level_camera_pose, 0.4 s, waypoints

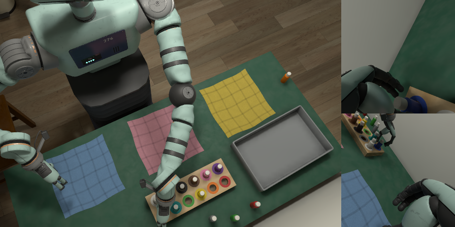R -367 981 148, 0 100 0, 67 0 -75, 36, tips 13 15 104, 18 64 105, 3 64 105. L -17 1080 30, 0 100 2, 1 -2 100, 36, tips 12 -14 105, 18 -63 106, 4 -63 105. Base. Camera 1152, 1 93 36, 100 -1 0
R408745287500600500567500425036t500500500i500500500m500500500 L496770258500600502501498600036t500500500i500500500m500500500 B500500500

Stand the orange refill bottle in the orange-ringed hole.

R408745287500600500567500425037t500499501i500501500m500501500 L499756261501600502499498600037
